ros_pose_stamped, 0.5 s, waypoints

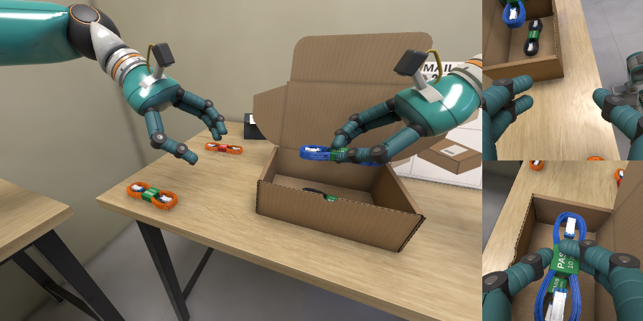R 506 -40 138, 1 73 -68, 97 15 18, 13, tips 0 -18 146, 12 4 142, -12 22 147. L 435 186 147, 2 -74 -67, -97 14 -19, 62, tips 0 40 146, 12 -38 147, -12 -39 146. Base. Head 20 30. Camera 193 31 272, 82 29 -50, 34 -94 0
right_pose: {position: {x: 0.5060, y: -0.0397, z: 0.1383}, orientation: {x: -0.568, y: -0.719, z: -0.319, w: 0.243}}
right_gripper: {position: 0.0134}
right_thumb: {thumb_x: 0.0000, thumb_y: -0.0176, thumb_z: 0.1460}
right_index: {index_x: 0.0115, index_y: 0.0039, index_z: 0.1421}
right_middle: {middle_x: -0.0115, middle_y: 0.0220, middle_z: 0.1467}
left_pose: {position: {x: 0.4354, y: 0.1862, z: 0.1472}, orientation: {x: 0.570, y: -0.714, z: 0.325, w: 0.244}}
left_gripper: {position: 0.0618}
left_thumb: {thumb_x: 0.0000, thumb_y: 0.0403, thumb_z: 0.1458}
left_index: {index_x: 0.0115, index_y: -0.0384, index_z: 0.1467}
left_middle: {middle_x: -0.0115, middle_y: -0.0388, middle_z: 0.1465}
base: {forward: 0.0000, left: 0.0000, turn_left: 0.000}
head: {pan: 0.347, tilt: 0.522}

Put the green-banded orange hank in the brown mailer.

right_pose: {position: {x: 0.5058, y: -0.0104, z: 0.1265}, orientation: {x: -0.568, y: -0.715, z: -0.323, w: 0.247}}
right_gripper: {position: 0.0000}
right_thumb: {thumb_x: 0.0000, thumb_y: -0.0038, thumb_z: 0.1405}
right_index: {index_x: 0.0115, index_y: 0.0038, index_z: 0.1418}
right_middle: {middle_x: -0.0115, middle_y: -0.0019, middle_z: 0.1376}
left_pose: {position: {x: 0.4149, y: 0.3122, z: 0.1099}, orientation: {x: 0.572, y: -0.702, z: 0.341, w: 0.254}}
left_gripper: {position: 0.0621}
left_thumb: {thumb_x: 0.0000, thumb_y: 0.0406, thumb_z: 0.1458}
left_index: {index_x: 0.0115, index_y: -0.0382, index_z: 0.1467}
left_middle: {middle_x: -0.0115, middle_y: -0.0391, middle_z: 0.1465}
base: {forward: 0.0001, left: 0.0000, turn_left: 0.000}
